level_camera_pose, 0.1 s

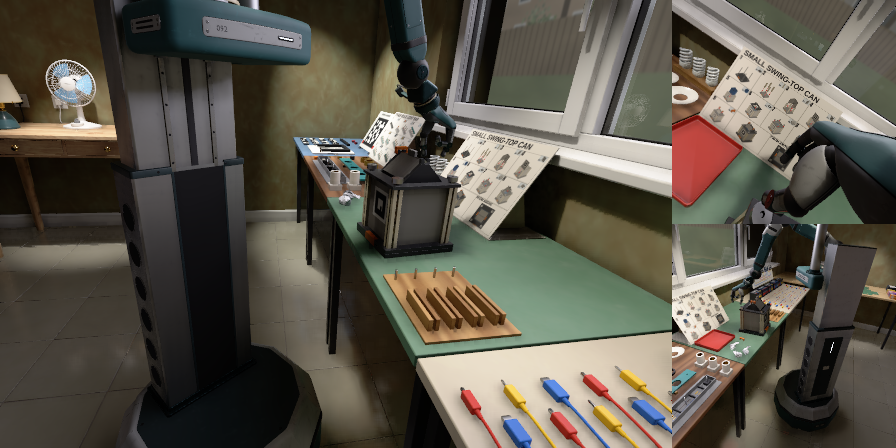R 285 160 1003, -4 98 19, 98 0 19, 27, tips 15 18 124, 15 76 126, 6 43 74. Base. Camera 1095, 2 36 93, 100 -5 0
R571540501496598519598500519027t500500500i500500500m500500500 B500500500

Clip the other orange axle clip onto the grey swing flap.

B441501475
